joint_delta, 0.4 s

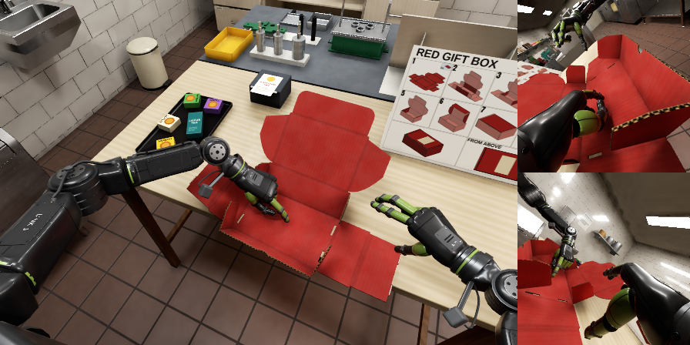R joints 33 55 -29 84 135 -51 -77, 540 -247 962, 36 61 -71, 35 62 70, 96, tips 15 -12 123, 24 106 124, 7 106 126, -10 40 66, -22 39 59. L joints 70 29 -81 71 110 -55 -58, 535 46 852, 2 -12 -99, -7 99 -12, 0, tips 32 -78 94, 28 -111 121, 6 -40 64, -10 -37 59, -22 -38 55. Torso joints 404. Base. Camera 143 -158 1549, 56 31 -77, 42 -91 -5

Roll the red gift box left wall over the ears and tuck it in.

R503499498498499500501500t500500500i501501500m500500500r500500500l500500500 L505496480493474501519500t500500500i495533505m500499500r500500500l500500500 B500500500
